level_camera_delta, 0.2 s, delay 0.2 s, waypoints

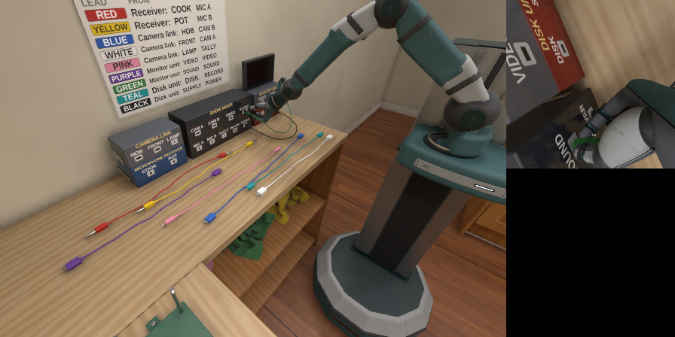R -23 438 953, -92 14 38, 19 97 12, 0, tips 14 36 124, 18 57 126, 7 45 62. Base. Camera 540, 0 62 79, 100 0 0

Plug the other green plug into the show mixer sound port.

R499500501501499499512t501491500i497509500m499499511 B500500500
